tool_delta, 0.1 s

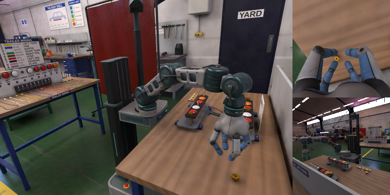R 280 432 526, 0 100 1, 100 0 -10, 38, tips 0 -28 157, 28 0 158, 0 29 157, -29 0 158. Base. Camera 524, -2 35 94, 100 7 0

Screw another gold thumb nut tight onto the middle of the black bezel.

R472509506500500455501t500501500i500500500m500500500r500500499 B500500500
